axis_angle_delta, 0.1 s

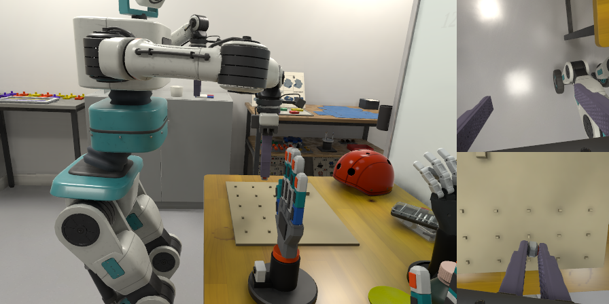R 429 -124 117, 1 -8 -100, -13 -99 8, 17. L 220 381 274, 0 0 -100, 0 -100 0, 128. Base. Camera 265 -973 432, 7 95 -29, 100 -5 5

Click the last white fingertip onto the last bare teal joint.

right position: -0.3 -4.8 3.9; rotation: -0.25 -0.09 -0.96 17.9; gripper: 0.0
left position: 0.0 0.0 0.0
base: 0.0 0.0 0.0
